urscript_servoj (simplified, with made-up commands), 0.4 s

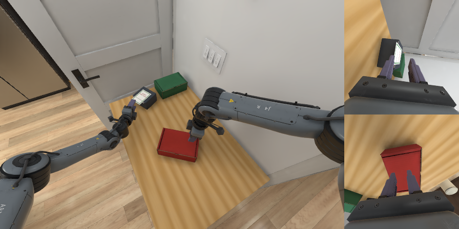R joints 101 18 -118 85 -58 15 77, 542 -72 157, 2 14 -99, -99 13 0, 30. L joints 64 36 -109 64 29 -29 -6, 761 277 108, 98 -3 -21, 21 -13 97, 40. Torso joints 509. Base. Head 4 55. Camera 232 5 772, 58 4 -82, 6 -100 0
right: servoj([1.7700, 0.3113, -2.0602, 1.4891, -1.0174, 0.2576, 1.3463])
right: rq_move(174)
left: servoj([1.1092, 0.6214, -1.9046, 1.1174, 0.5072, -0.5032, -0.1133])
left: rq_move(148)
set_torso([0.509])
set_base([0.000, 0.000, 0.0000])
set_head([0.0627, 0.9567])

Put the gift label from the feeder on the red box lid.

left: servoj([1.0500, 0.4770, -1.8762, 0.8345, 0.4834, -0.3885, -0.0461])
left: rq_move(183)
set_base([0.000, 0.000, 0.0004])
set_head([0.0609, 0.9563])
